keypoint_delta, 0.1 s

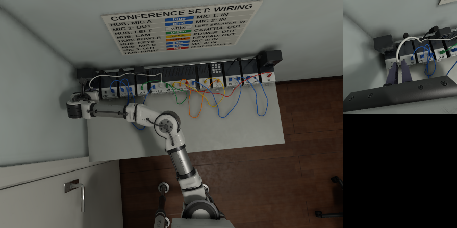R -378 1100 259, -3 85 53, 99 -3 11, 10. Base. Camera 1319, 0 99 13, 100 0 0

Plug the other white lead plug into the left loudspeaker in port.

R476560502505492511484494509 B500500500
